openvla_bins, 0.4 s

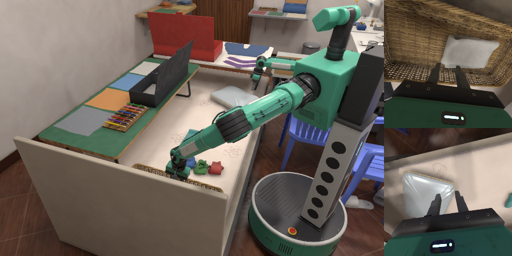R 459 -301 2041, -13 78 61, -36 53 -77, 36. L -79 275 1354, -13 77 63, -93 -32 21, 38. Base. Camera 1150, 0 -82 -57

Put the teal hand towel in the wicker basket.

128 128 128 128 128 128 83 134 87 140 127 114 110 124 128 128 128
